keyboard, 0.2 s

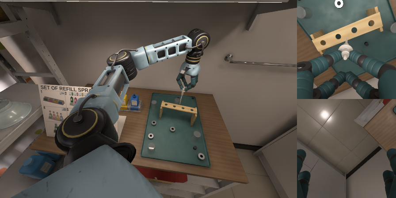R 503 253 39, 0 100 0, -58 0 82, 112, tips 19 -66 131, 19 66 131, -19 66 131, -19 -66 131. L 191 353 473, 1 100 0, -77 1 64, 6, tips 18 10 130, 19 -13 130, -19 -7 131, -19 4 131. Base. Head 55 43. Camera 607, 0 68 73, 100 0 0

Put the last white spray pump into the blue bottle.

L> a46 r1 w18 x6
